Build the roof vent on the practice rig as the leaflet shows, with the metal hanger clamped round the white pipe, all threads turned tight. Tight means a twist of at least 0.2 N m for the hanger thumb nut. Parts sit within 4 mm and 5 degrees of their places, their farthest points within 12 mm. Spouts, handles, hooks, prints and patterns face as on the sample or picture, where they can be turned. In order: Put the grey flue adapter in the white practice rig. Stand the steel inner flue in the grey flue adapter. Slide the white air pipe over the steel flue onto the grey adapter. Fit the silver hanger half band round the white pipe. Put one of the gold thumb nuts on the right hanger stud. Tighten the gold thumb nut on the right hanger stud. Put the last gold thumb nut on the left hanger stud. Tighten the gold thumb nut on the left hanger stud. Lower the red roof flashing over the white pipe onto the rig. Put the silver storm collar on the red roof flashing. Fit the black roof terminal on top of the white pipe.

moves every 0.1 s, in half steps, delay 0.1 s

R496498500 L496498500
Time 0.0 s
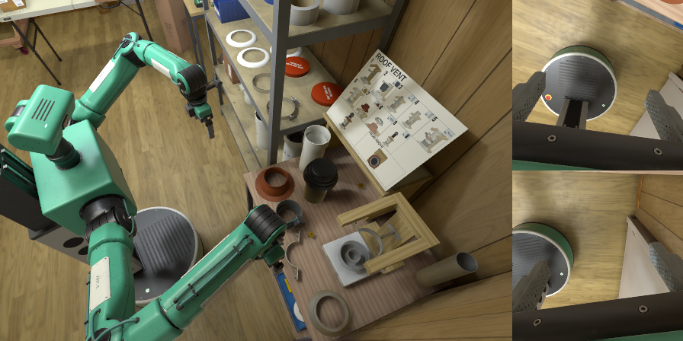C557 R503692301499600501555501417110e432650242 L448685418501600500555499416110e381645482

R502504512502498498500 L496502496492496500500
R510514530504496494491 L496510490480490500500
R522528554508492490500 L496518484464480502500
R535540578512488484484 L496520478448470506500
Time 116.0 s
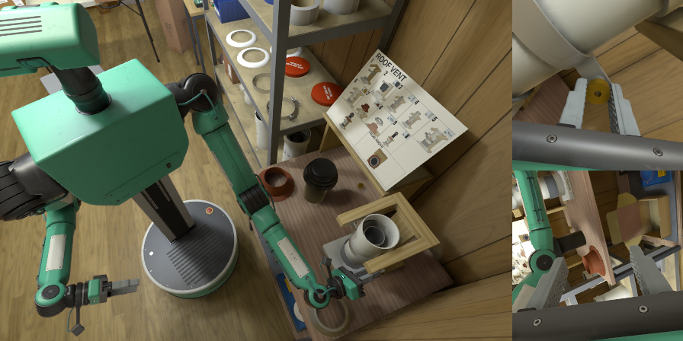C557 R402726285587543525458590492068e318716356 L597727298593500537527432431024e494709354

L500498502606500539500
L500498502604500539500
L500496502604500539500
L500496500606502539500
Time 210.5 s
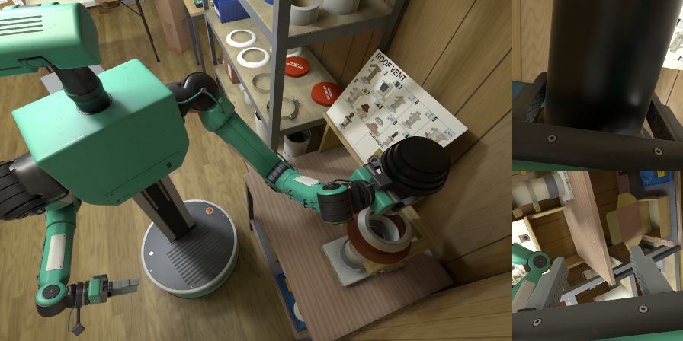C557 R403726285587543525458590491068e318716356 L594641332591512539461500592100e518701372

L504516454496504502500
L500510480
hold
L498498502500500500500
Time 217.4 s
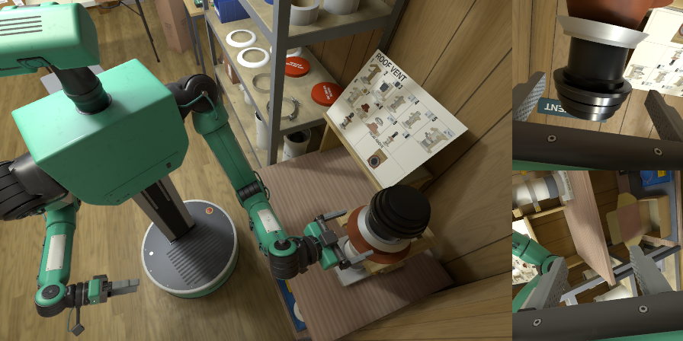C557 R402726285587543525458590492068e318716356 L566669310592515537462502593110e492714362

done
